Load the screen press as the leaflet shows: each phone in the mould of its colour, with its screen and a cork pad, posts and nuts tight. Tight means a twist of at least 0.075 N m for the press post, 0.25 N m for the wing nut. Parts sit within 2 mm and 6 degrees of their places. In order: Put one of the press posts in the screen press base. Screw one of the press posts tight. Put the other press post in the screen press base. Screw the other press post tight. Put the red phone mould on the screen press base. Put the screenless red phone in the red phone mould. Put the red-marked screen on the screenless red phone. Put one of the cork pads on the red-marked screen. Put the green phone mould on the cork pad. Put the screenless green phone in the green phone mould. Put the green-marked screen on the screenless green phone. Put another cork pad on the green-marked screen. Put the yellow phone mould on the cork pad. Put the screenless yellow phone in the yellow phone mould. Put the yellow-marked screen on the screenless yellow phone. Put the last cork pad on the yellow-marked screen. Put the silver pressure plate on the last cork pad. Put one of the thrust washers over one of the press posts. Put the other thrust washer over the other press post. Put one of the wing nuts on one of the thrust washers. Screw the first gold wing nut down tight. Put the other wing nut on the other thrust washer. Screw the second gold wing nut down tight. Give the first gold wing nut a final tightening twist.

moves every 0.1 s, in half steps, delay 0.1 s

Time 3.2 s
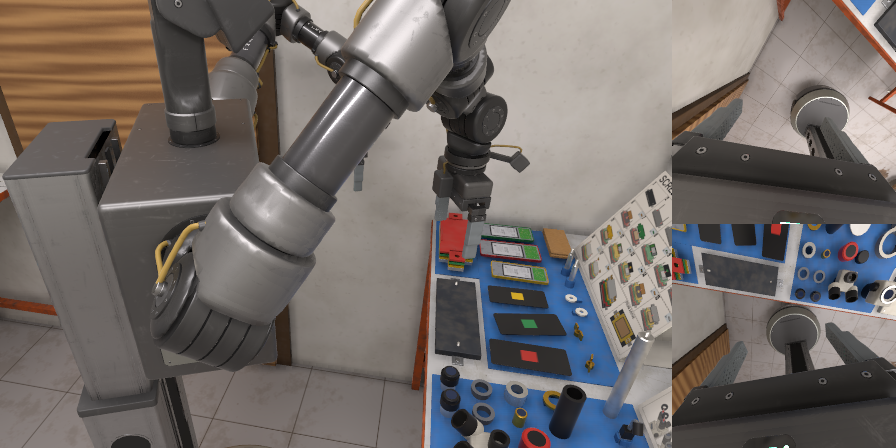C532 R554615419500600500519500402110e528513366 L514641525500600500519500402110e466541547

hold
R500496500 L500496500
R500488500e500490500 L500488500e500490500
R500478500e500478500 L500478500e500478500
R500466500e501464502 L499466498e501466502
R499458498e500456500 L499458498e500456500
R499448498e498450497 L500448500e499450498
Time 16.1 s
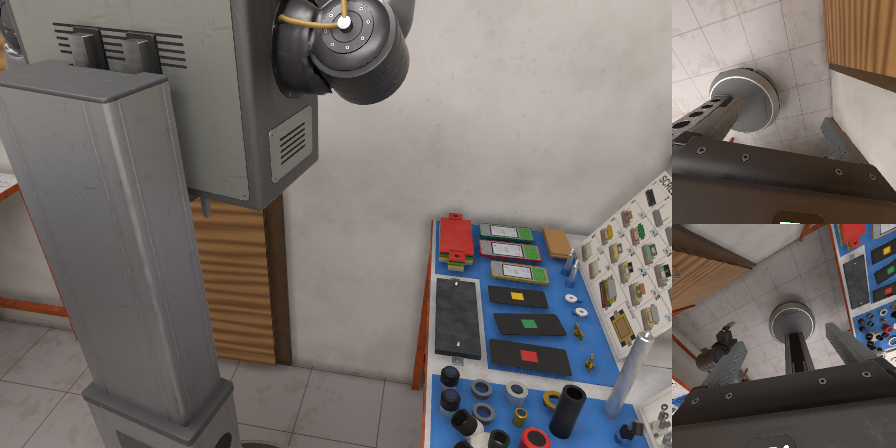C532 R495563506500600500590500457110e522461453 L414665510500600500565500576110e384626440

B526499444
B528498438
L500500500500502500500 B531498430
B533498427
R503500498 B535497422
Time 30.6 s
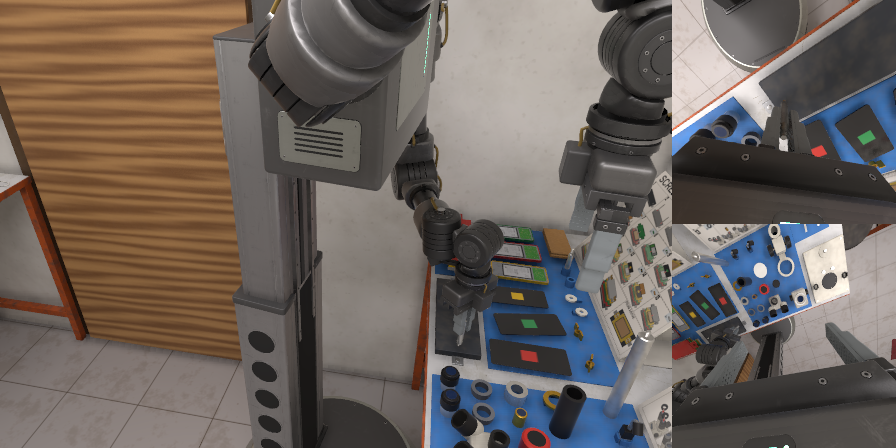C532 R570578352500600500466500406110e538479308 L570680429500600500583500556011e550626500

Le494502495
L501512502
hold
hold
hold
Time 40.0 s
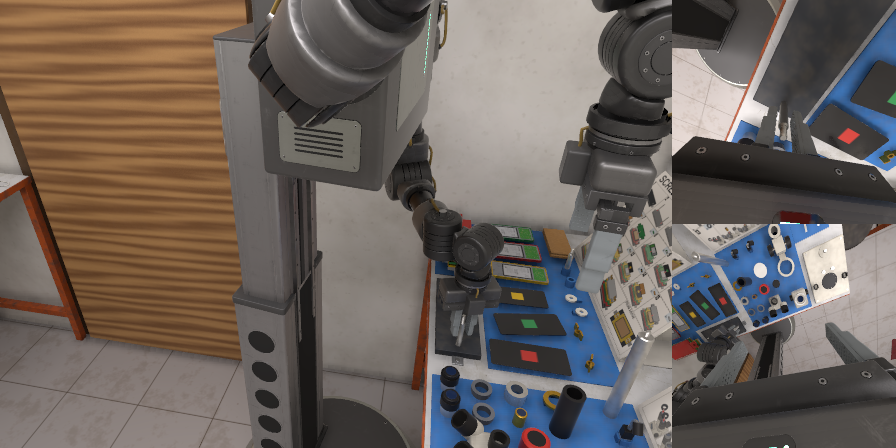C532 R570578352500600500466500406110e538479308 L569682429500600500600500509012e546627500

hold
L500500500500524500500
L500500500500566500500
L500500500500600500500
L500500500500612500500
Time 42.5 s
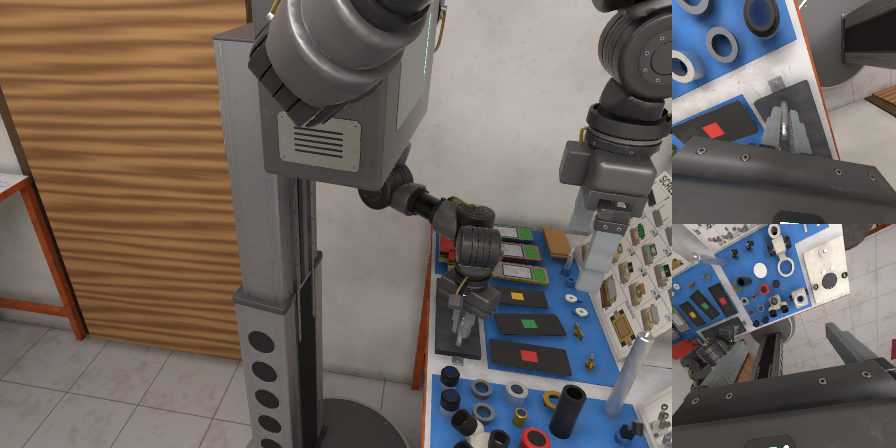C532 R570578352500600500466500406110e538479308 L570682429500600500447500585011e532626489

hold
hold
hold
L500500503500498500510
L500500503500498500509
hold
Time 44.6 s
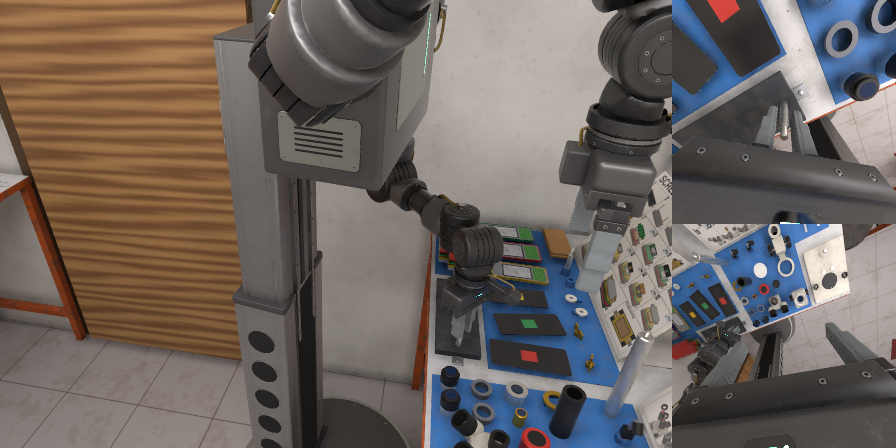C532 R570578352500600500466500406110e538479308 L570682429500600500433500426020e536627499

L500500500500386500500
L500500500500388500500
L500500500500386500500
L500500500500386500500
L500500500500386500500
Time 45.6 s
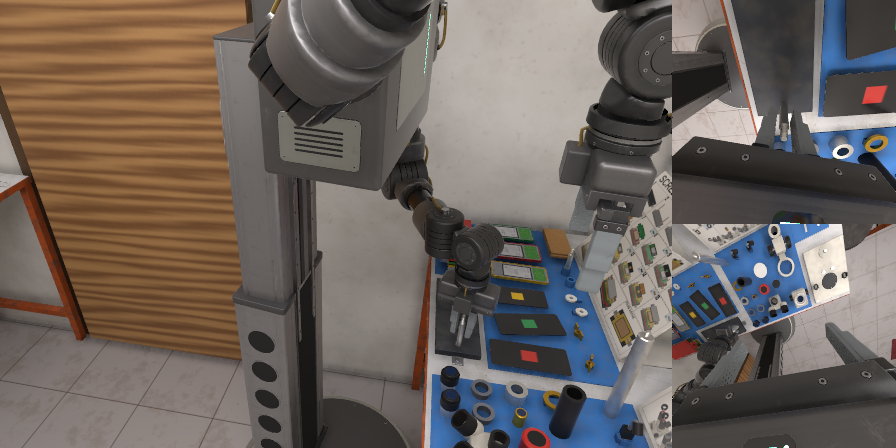C532 R570578352500600500466500406110e538479308 L570683429500600500595500469020e545627501

L500500500500412500500
L500498500500452500500
hold
hold
hold
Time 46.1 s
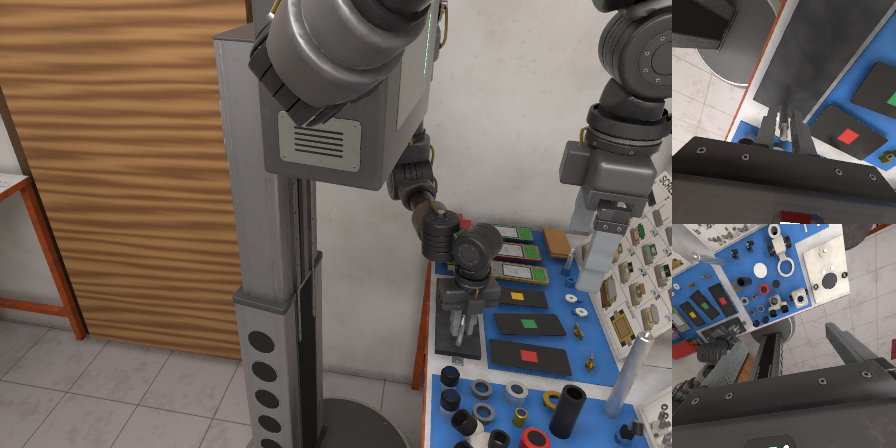C532 R570578352500600500466500406110e538479308 L570682430500600500600500509020e547627500

L500500500500502500480
hold
hold
hold
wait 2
L500500500500524500500
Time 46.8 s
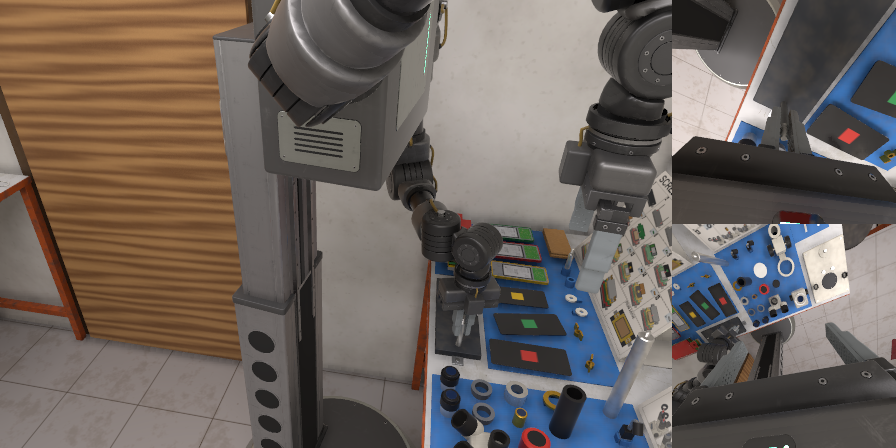C532 R570578352500600500466500406110e538479308 L569682430500600500600500508011e547627500

L500500500500568500500
L500500500500604500500
L500500500500618500500
L500500500500618500500
L500500500500618500500
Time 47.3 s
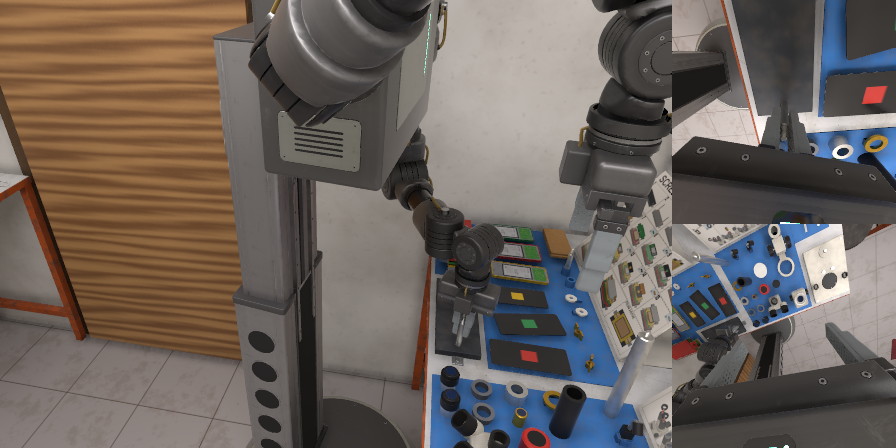C532 R570578352500600500466500406110e538479308 L570682429500600500575500434011e543627501

L500500500500618500500
L500500500500618500500
L500502500500618500500
L498502501500618500500
L498502501500618500500e480500490
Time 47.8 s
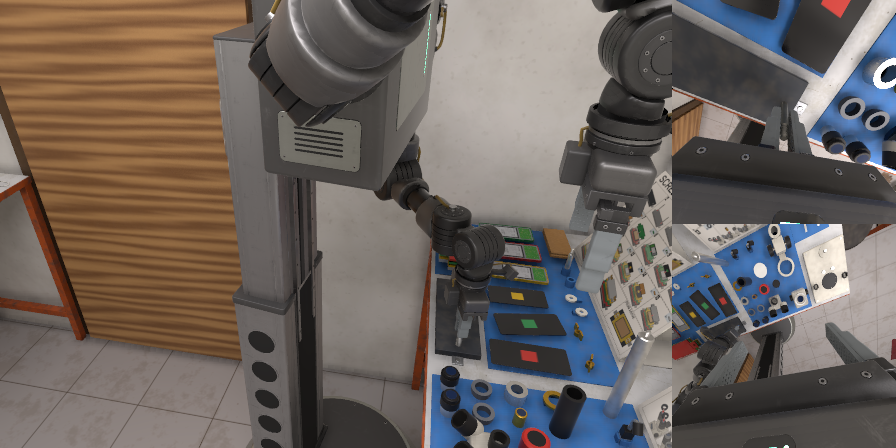C532 R570578352500600500466500406110e538479308 L570682429500600500481500402011e538627501

L498502501500618500500
L498502501500618500500
L498502501500618500500
L498502501500618500500
L498502501500620500500
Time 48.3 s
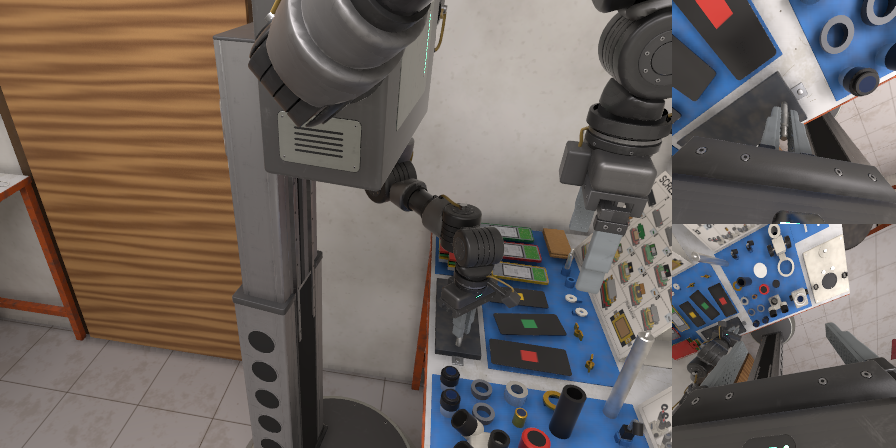C532 R570578352500600500466500406110e538479308 L570683429500600500406500465011e535627497

L498502501500620500500
L498502501500616500500
L500502503500618500500
L500502503500618500500
L500502503500620500500
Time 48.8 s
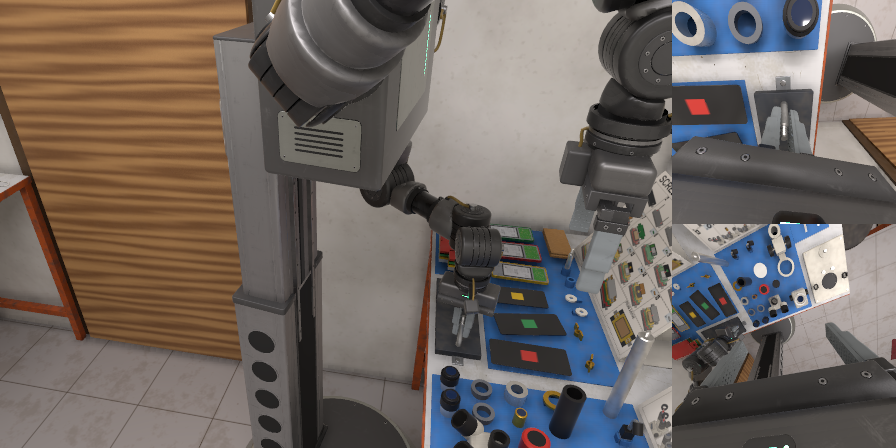C532 R570578352500600500466500406110e538479308 L569683429500600500422500563011e533627492

L500502503500620500500
L500502503500594500500
L500502503500550500500
hold
hold
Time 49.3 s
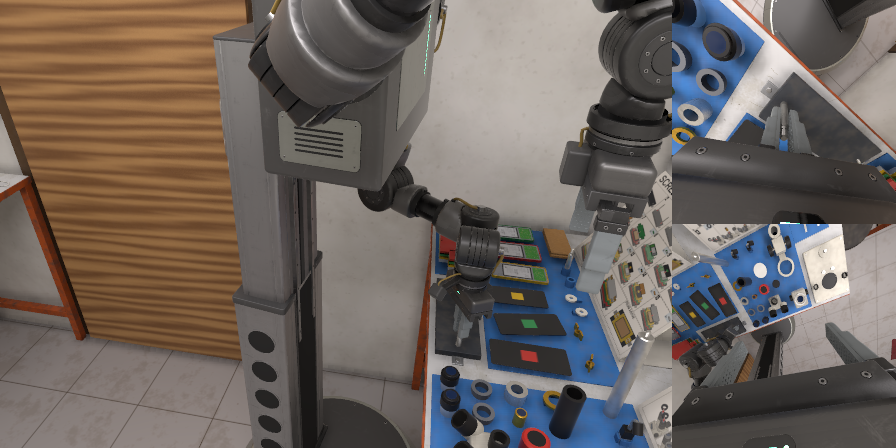C532 R570578352500600500466500406110e538479308 L569683429500600500475500597011e532626488

hold
L501502502500498500510
L501502502500498500509
hold
L500500500
L500498500500476500500
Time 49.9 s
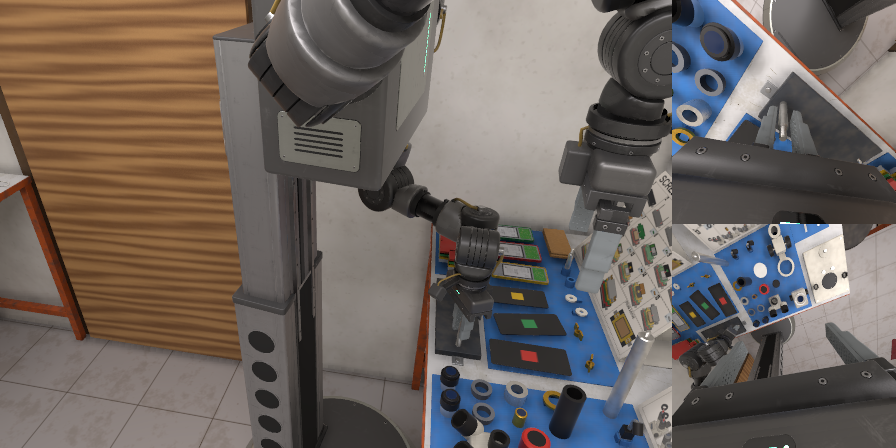C532 R570578352500600500466500406110e538479308 L569683430500600500475500597020e532626488

L500500500500434500500
L500500500500402500500
L500500500500390500500
L500498500500388500500
L500500500500388500500
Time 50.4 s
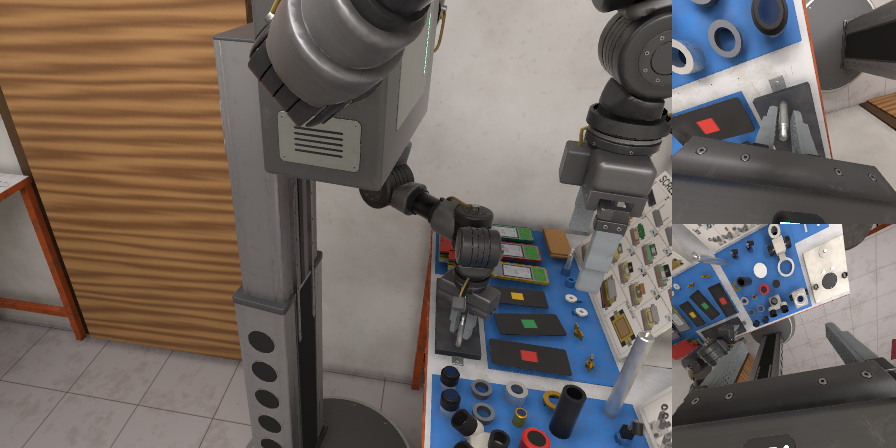C532 R570578352500600500466500406110e538479308 L569683430500600500414500552020e533627493

L500500500500390500500
L500500500499388498500
L500500500499388498500
L501500502500388500500
L500500500500390500500
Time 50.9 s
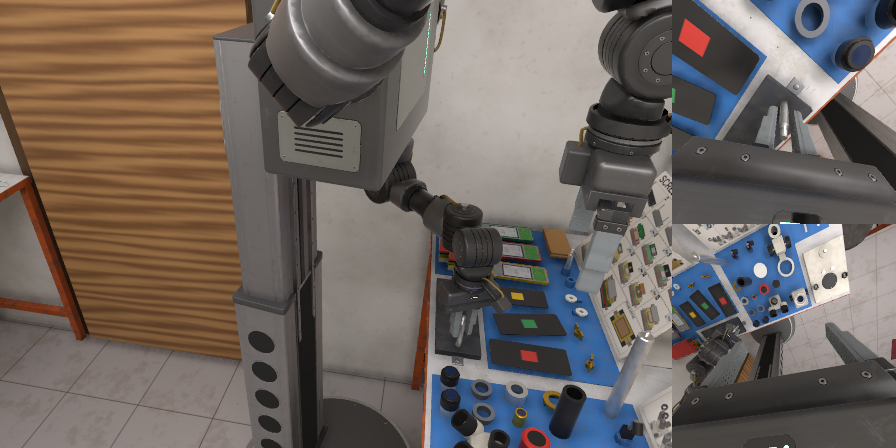C532 R570578352500600500466500406110e538479308 L569683430500600500409500459020e535627498

L500500500500388500500
L500500500500388500500
L500500500500388500500
L500500500500388500500
L500500500499388498500
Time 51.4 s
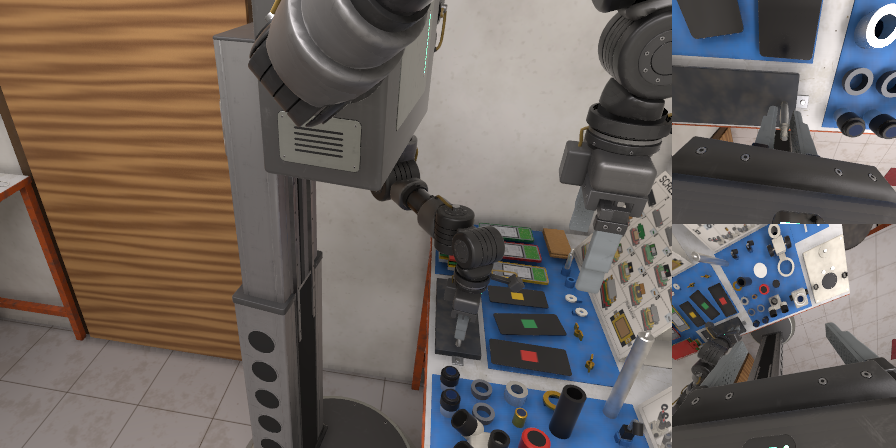C532 R570578352500600500466500406110e538479308 L569683430500600500483500402020e538627501

L500500500499388498500
L500500500500388500500
L500500500500388500500e509500498
L500500500500390500500
L498500501500390500500
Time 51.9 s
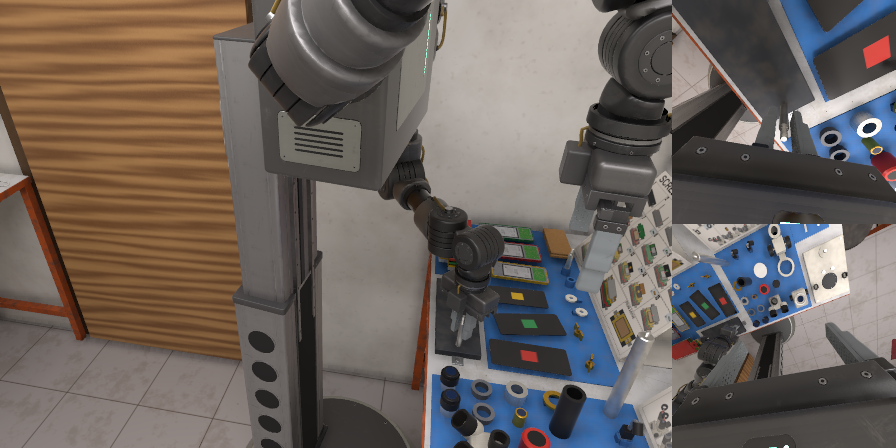C532 R570578352500600500466500406110e538479308 L569683429500600500572500431020e542627501

L500500500500390500500
L500500500500412500500
L500500500500452500500
hold
hold
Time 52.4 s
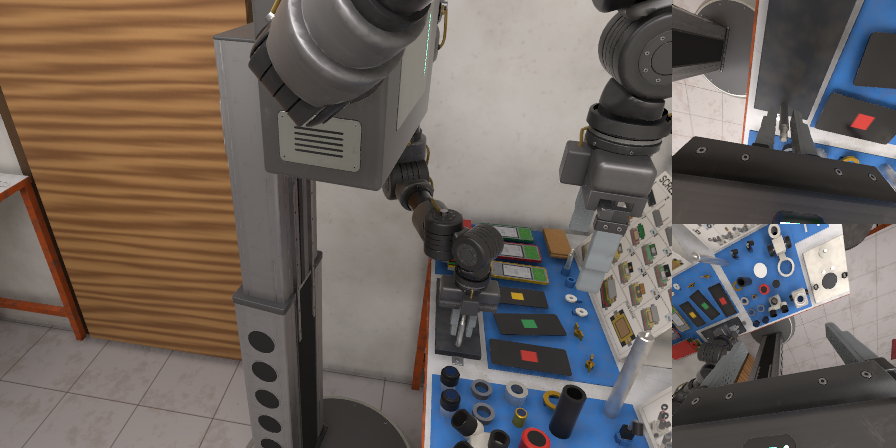C532 R571578352500600500466500406110e538479308 L569683430500600500599500483020e544627501

L500498500
L500498500500502500480
hold
hold
hold
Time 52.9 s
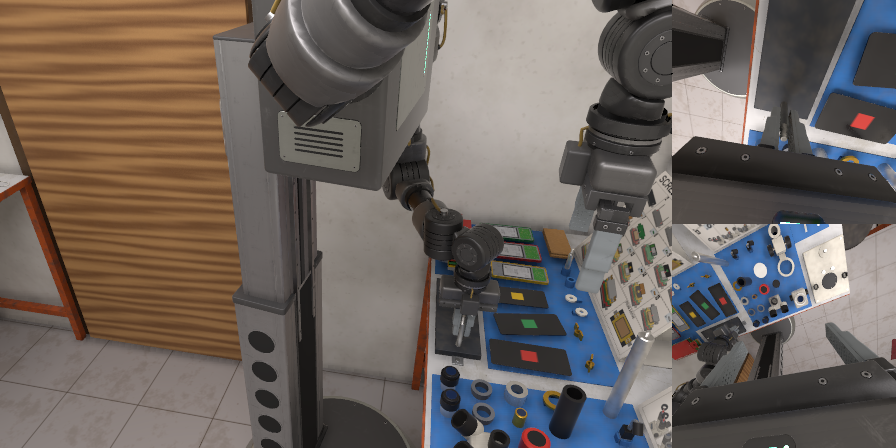C532 R571578352500600500466500406110e538479308 L570683430500600500598500482011e544627501

L500500500500508500500
L500500500500546500500
L500500500500586500500
L500500500500610500500
L500500500500618500500
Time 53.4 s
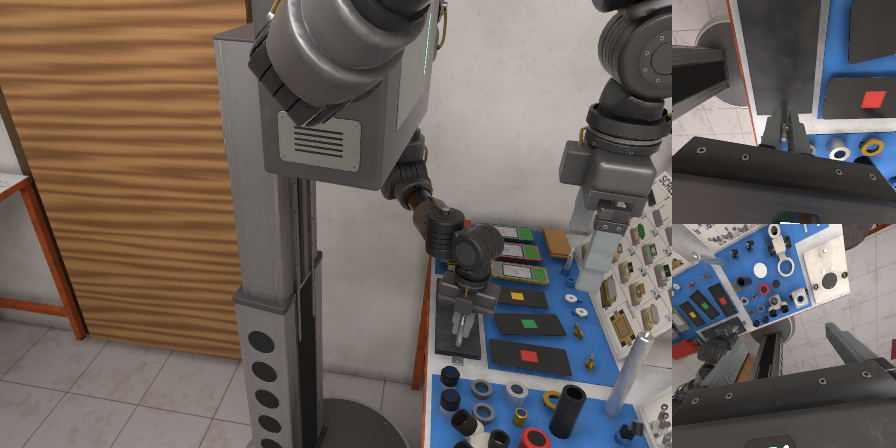C532 R570578352500600500466500406110e538479308 L570683430500600500578500438011e542627501

L500500500500618500500
L500500500500618500500
L498500501500618500500
L498502501500618500500
L498502501500618500500
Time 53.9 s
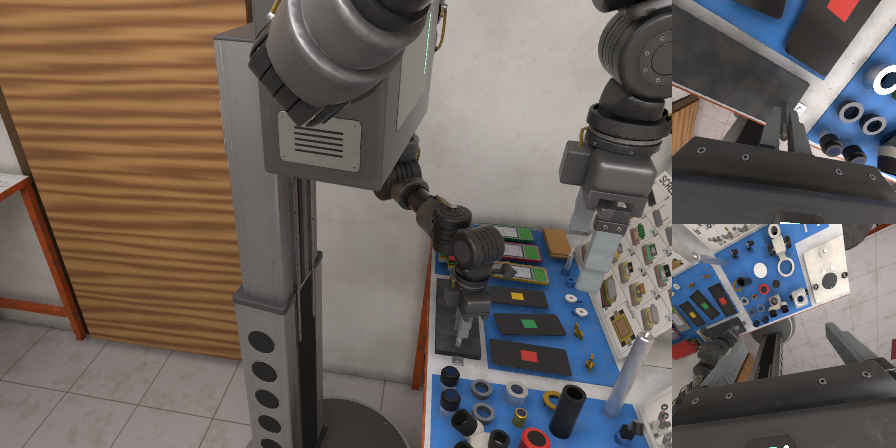C532 R571578352500600500466500406110e538479308 L570683429500600500487500401011e538627501

L498502501500618500500
L498502501500618500500
L498502501500618500500
L498502501500618500500
L500502503502618499500
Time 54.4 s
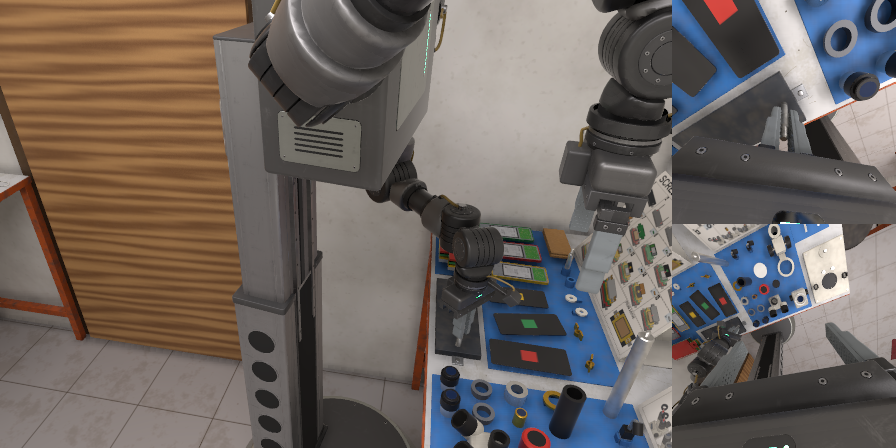C532 R570578352500600500466500406110e538479308 L570683429500600499408500460011e535627498

L501502502502616499500
L501502502500616500500
L501502502500618500500
L501502502502618499500
L501502502502618499500
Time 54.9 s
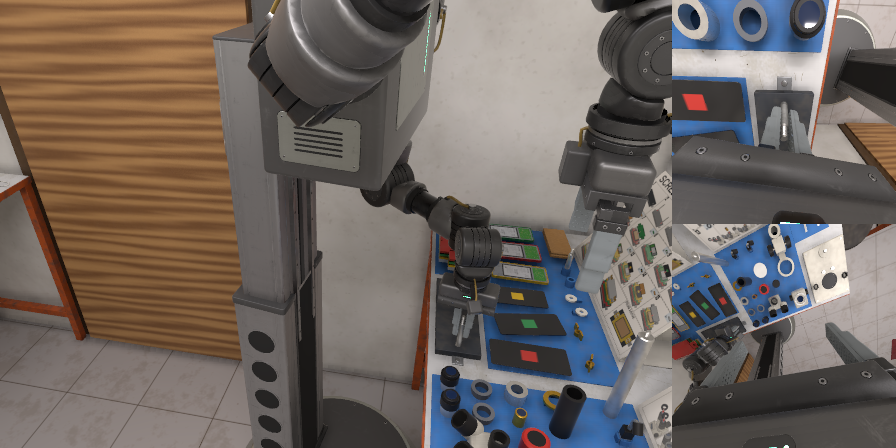C532 R570578352500600500466500406110e538479308 L569683429500600500418500558011e533627493

L501502502502608499500e497498470
L501502502500572500500
hold
hold
hold
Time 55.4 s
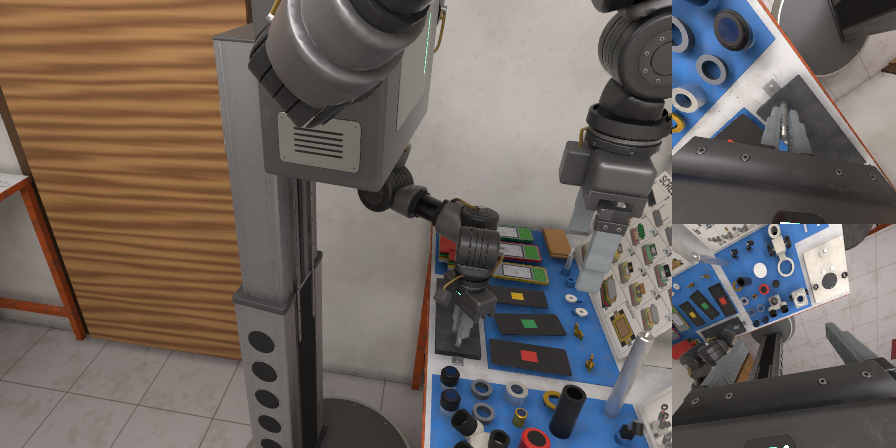C532 R570578352500600500466500406110e538479308 L569683429500600500458500591011e532626488

L501502502500498500510
L501502502500498500509
hold
hold
L500498500500476500500
L500498500500434500500
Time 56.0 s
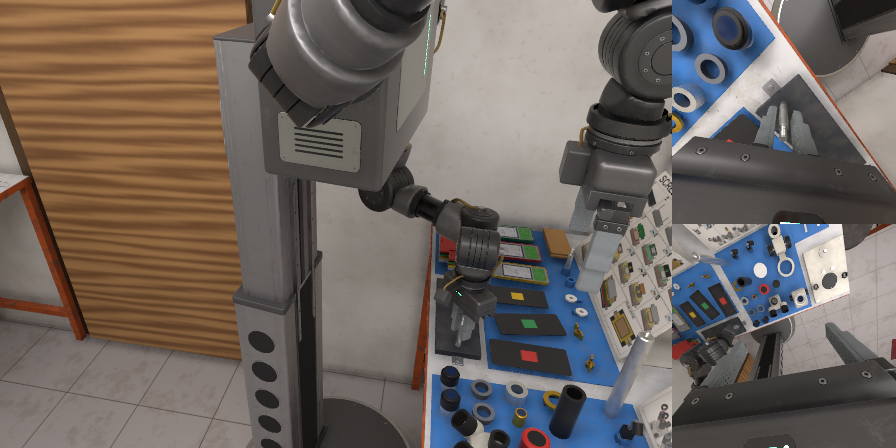C532 R571578352500600500466500406110e538479308 L570683430500600500457500590021e532627489

L500500500500402500500
L500500500500390500500
L500500500500388500500
L500500500500388500500
L500500500500388500500
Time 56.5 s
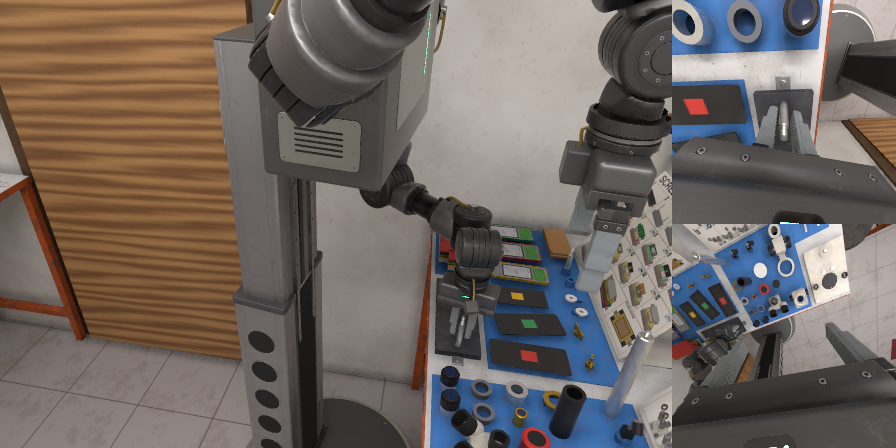C532 R570578352500600500466500406110e538479308 L569683429500600500404500526020e533627494

L500500500499388498500
L500500500499386498500
L500500500500388500500
L500500500500388500500
L500500500500386500500
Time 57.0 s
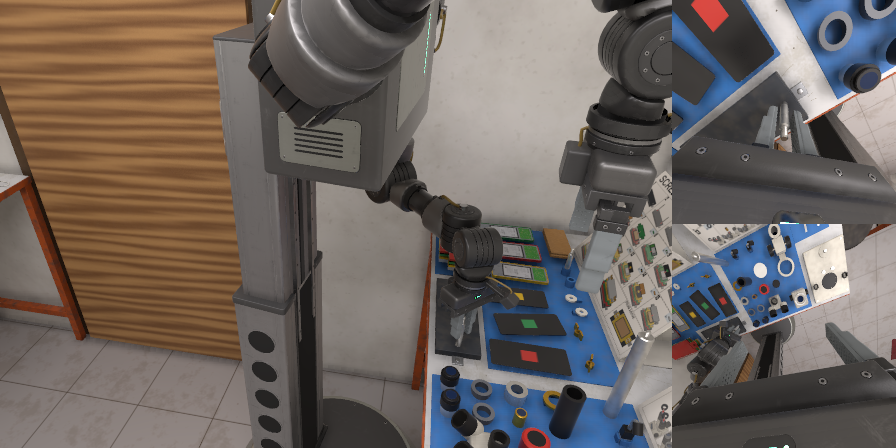C532 R570578352500600500466500406110e538479308 L569683429500600500424500434020e536627499

L500500500500388500500
L500500500500390500500
L500500500500388500500
L500500500500388500500
L500500500500388500500
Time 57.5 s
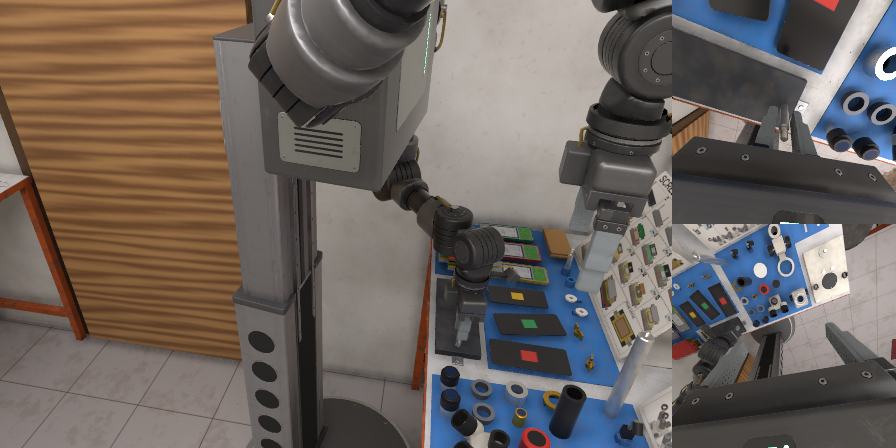C532 R570578352500600500466500406110e538479308 L570683429500600500513500401020e539627501

L500500500500388500500
L500500500499388498500
L500500500500388500500
L500500500500388500500
L500498500500388500500
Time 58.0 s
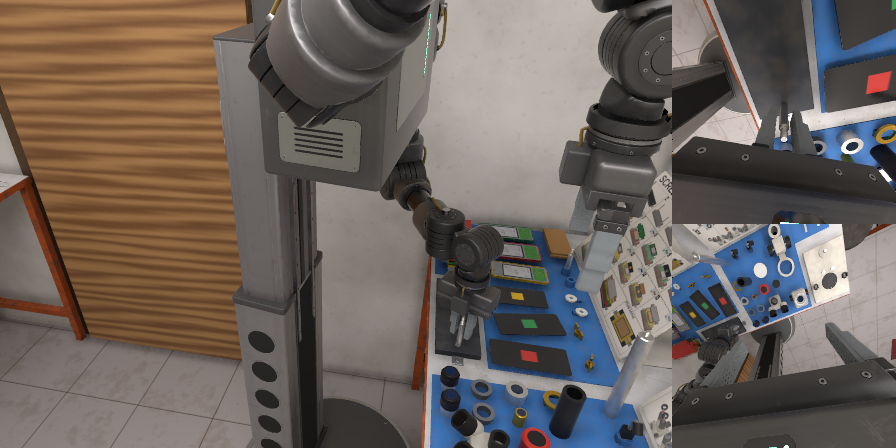C532 R570578352500600500466500406110e538479308 L570683429500600500589500455020e544627501

L498500501502410499500
L500500500500452500500
hold
L499500498500500500500
hold
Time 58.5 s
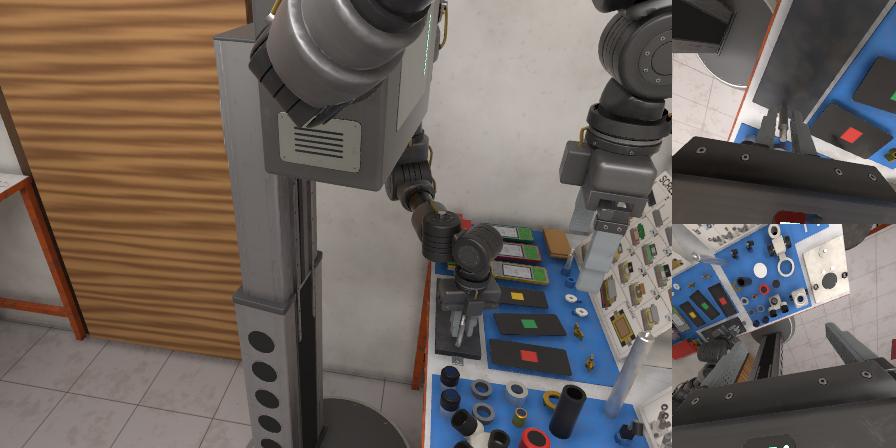C532 R570578352500600500466500406110e538479308 L569683429500600500600500505020e546627500

L500500500
L500500503500500500480
hold
hold
hold
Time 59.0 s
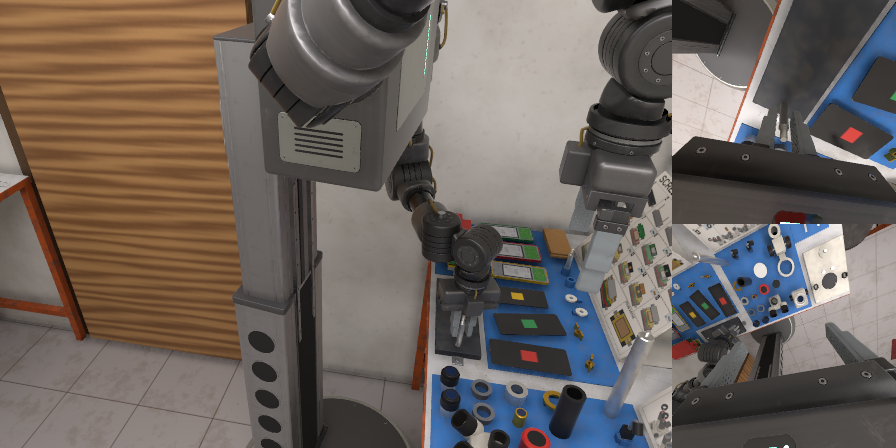C532 R570578352500600500466500406110e538479308 L569683430500600500600500505011e546627500

L500498500500508500500
L499500498500544500500
L499500498500586500500
L499500498500610500500
L499500498500614500500
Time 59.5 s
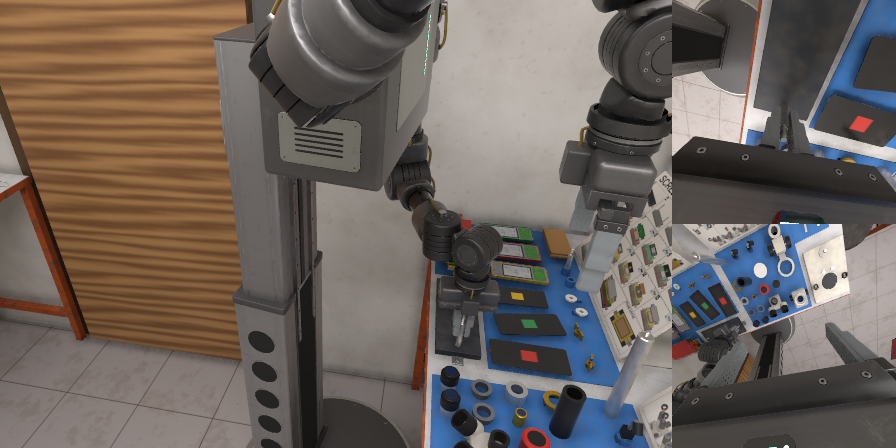C532 R571578352500600500466500406110e538479308 L570683430500600500594500467011e544627501

L497500500500614500500
L497500500500614500500
L497500500500614500500
L497500500500614500500
L497500502501614502500
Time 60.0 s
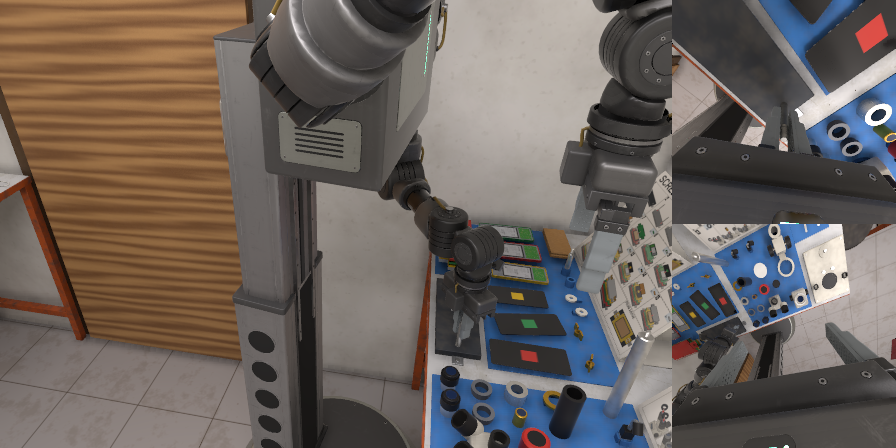C532 R571578352500600500466500406110e538479308 L570683429500600500524500403011e540627501

L497500502501614502500
L497500502501614502500
L497500502500614500500
L498500504500614500500
L498500504502614499500
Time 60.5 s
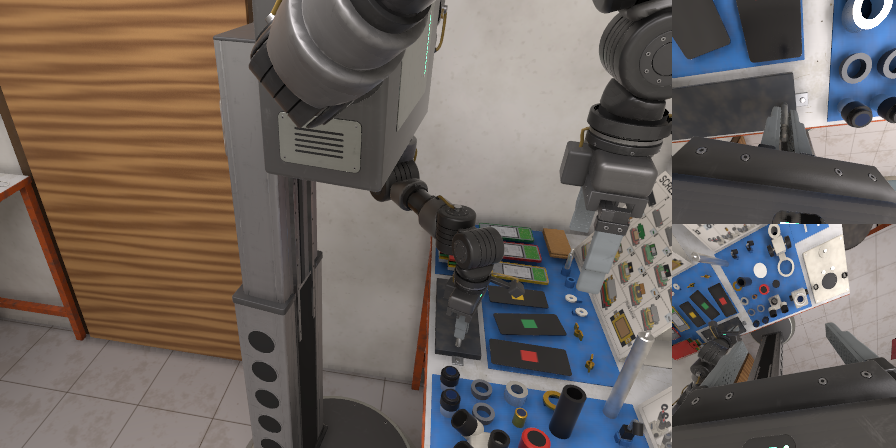C532 R571578352500600500466500406110e538479308 L570683429500600499432500427011e536627499

L498500504502614499500
L498500504503614500500e487498477
L499500506503614500500
L499500506502614499500
L501500504502614499500
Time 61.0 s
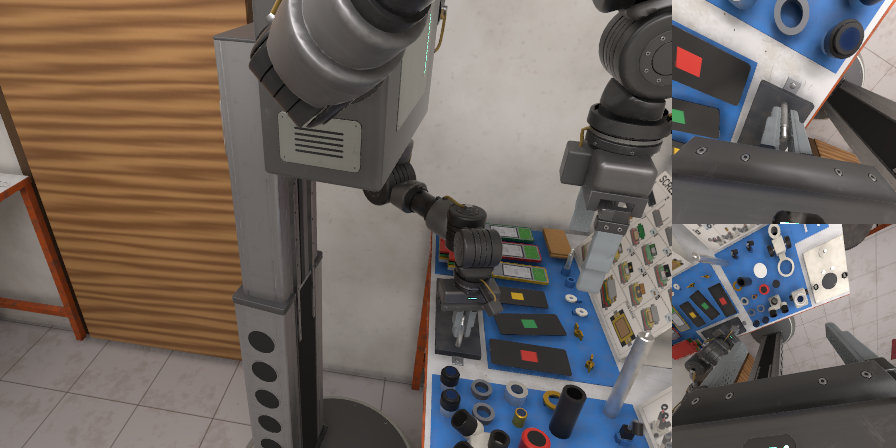C532 R571578352500600500466500406110e538479308 L569683429500600499402500518011e534627495

L501500504502614499500
L501500504502614499500
L501500504502606499500
L502500503502570499500
hold
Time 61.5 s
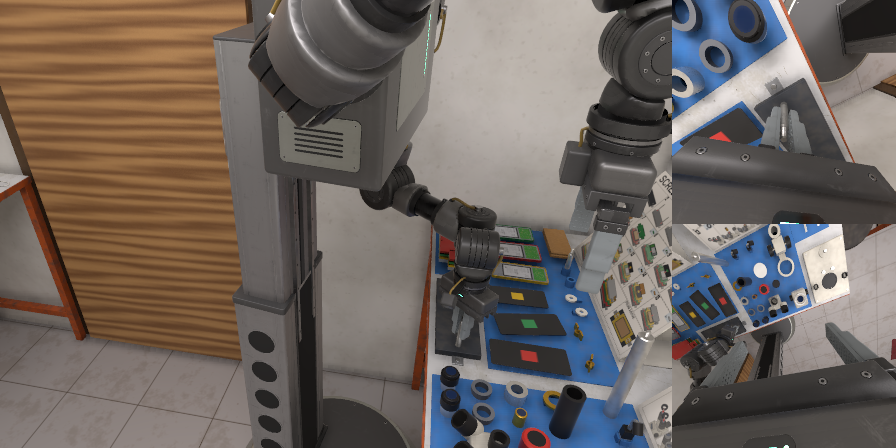C532 R571578352500600500466500406110e538479308 L569683429500600500457500590011e533627489

hold
hold
hold
L502500503500500500510
L502500503500500500509
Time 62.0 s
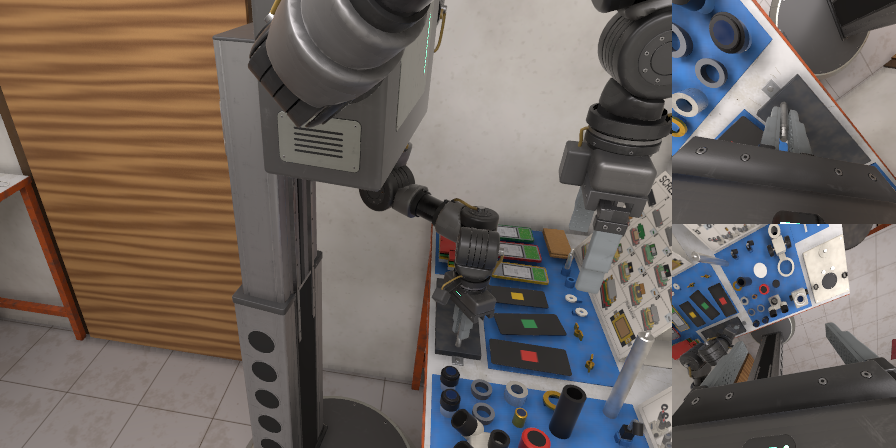C532 R570578352500600500466500406110e538479308 L569683429500600500463500593011e533627489

hold
hold
L500500500500476500500
L499500498500436500500
L497500500500402500500
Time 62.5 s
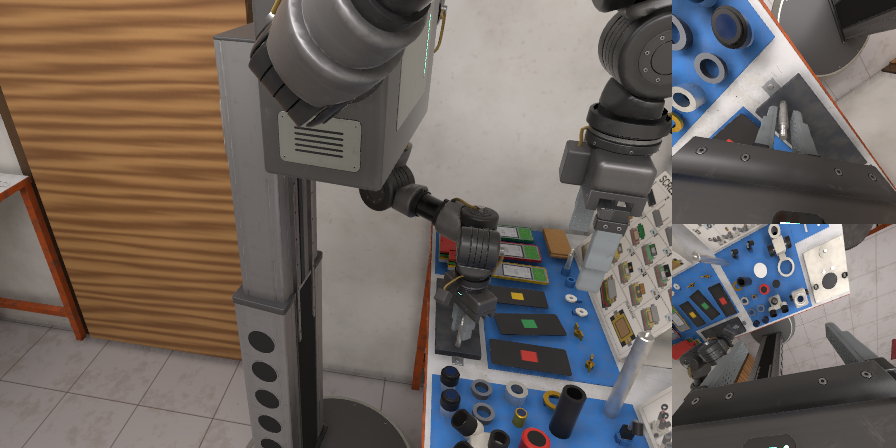C532 R571578352500600500466500406110e538479308 L570683430500600500446500584020e533627490

L498500501500392500500
L500500503500390500500
L500498500500390500500
L500500500500390500500
L502500499500392500500
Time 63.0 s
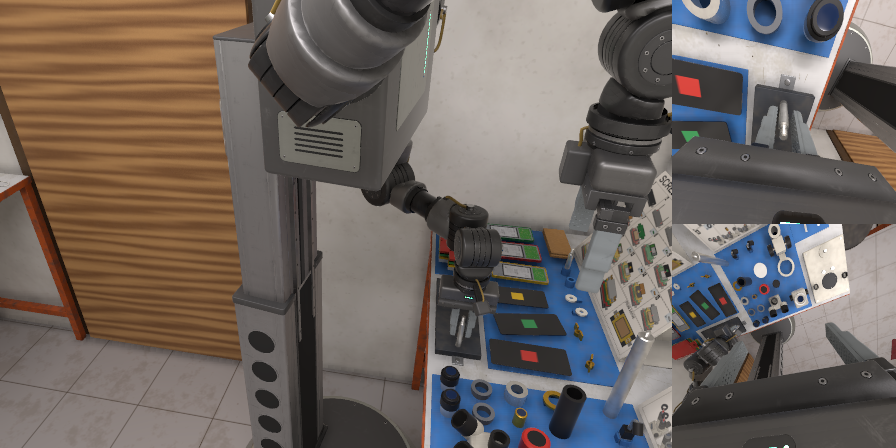C532 R570578352500600500466500406110e538479308 L569683430500600500400500505020e534627496

L500500500500390500500
L500500500499390498500
L500500500499392498500
L500500500500392500500
L499500498500392500500
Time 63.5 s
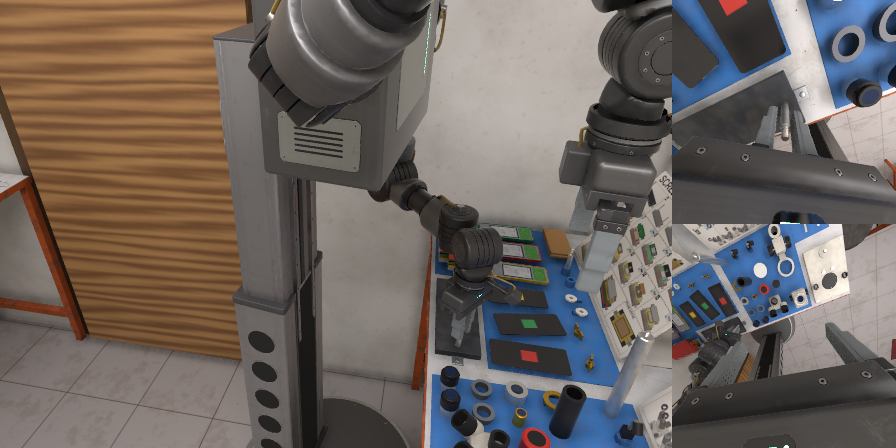C532 R570578352500600500466500406110e538479308 L569683430500600500438500421020e537627500

L500500500500392500500
L501500502500392500500
L500498500500392500500
L498500501500390500500
L498500501500390500500
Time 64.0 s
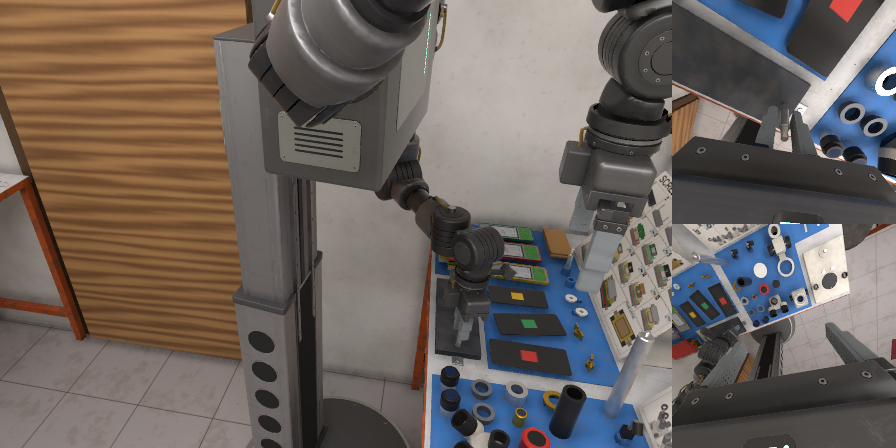C532 R570578352500600500466500406110e538479308 L569683430500600500528500404020e540627501

L500500500500392500500
L502500499500392500500
L500500500500392500500
L500500500500390500500e513500500
L500500500500412500500
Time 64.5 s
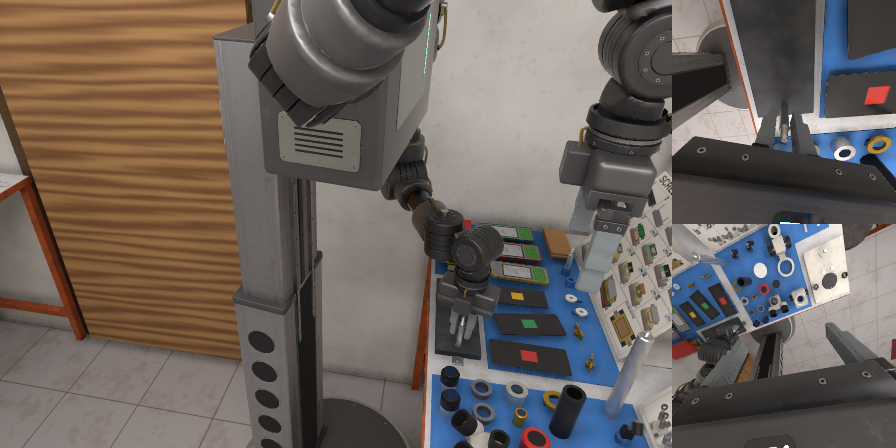C532 R570578352500600500466500406110e538479308 L569683430500600500595500467020e544627501

L500500500500456500500
hold
hold
L500500500500500500480
hold
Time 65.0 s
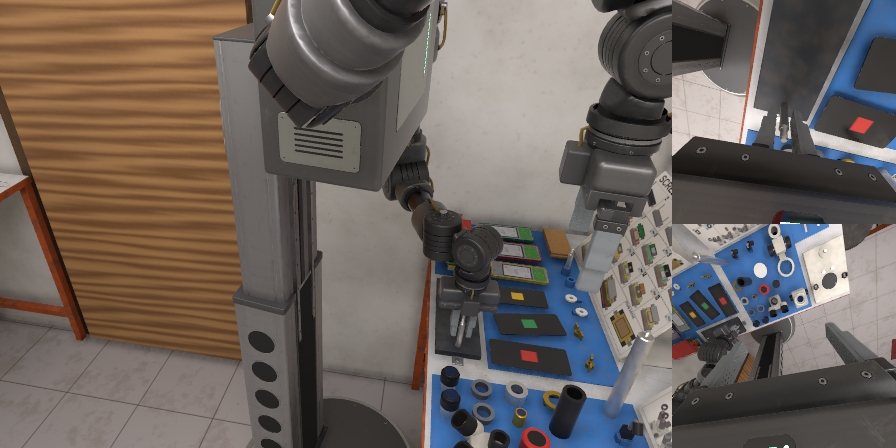C532 R570578352500600500466500406110e538479308 L569683430500600500599500487017e544627501

hold
hold
L500500500500508500500
L500500500500546500500
L500500500500588500500
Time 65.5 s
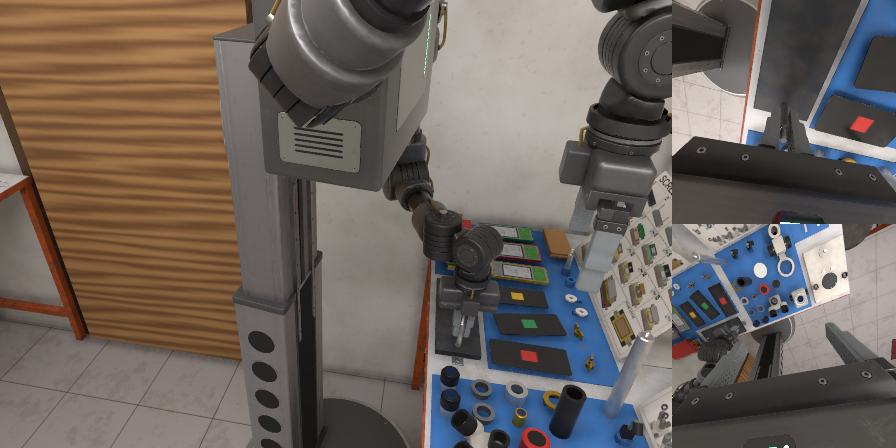C532 R570578352500600500466500406110e538480308 L570683430500600500597500475011e544627501

L500500500500610500500
L500500500500614500500
L499500498500616500500
L499500498500618500500
L497500500500616500500
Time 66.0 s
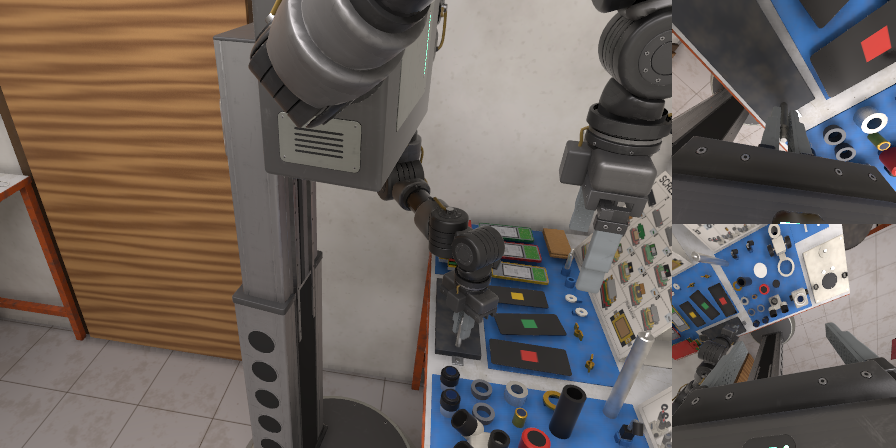C532 R571578352500600500466500406110e538480308 L570683429500600500532500405011e540627501

L497500500500616500500
L497500500500618500500
L497500500500616500500
L498500501500616500500
L498500501500616500500
